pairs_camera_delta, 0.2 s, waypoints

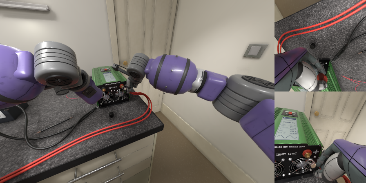R -49 -5 520, -30 75 59, 19 -56 81, 4, tips 14 39 123, 22 57 125, 5 59 126, -10 43 56. L -216 1 397, -51 -16 85, -53 -71 -46, 14, tips 16 -32 125, 25 -61 125, 8 -61 125, -10 -43 56. Base. Head 0 29. Camera 349, 0 -88 -48

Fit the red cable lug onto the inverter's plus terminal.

R: position x=+0 y=+0 z=+0 rotation rx=+0.0 ry=+0.1 rz=-0.1 grip=-4 thumb thumb_x=+5 thumb_y=+29 thumb_z=-15 index index_x=-2 index_y=-16 index_z=-7 middle middle_x=+0 middle_y=-17 middle_z=-10 ring ring_x=+0 ring_y=+0 ring_z=+0 | L: position x=+20 y=+22 z=+23 rotation rx=+5.2 ry=+2.8 rz=+25.0 grip=-14 thumb thumb_x=+1 thumb_y=-31 thumb_z=-13 index index_x=-3 index_y=+14 index_z=-5 middle middle_x=-2 middle_y=+16 middle_z=-8 ring ring_x=+0 ring_y=+0 ring_z=+0 | base forward=+0 left=+0 turn_left=+0.0
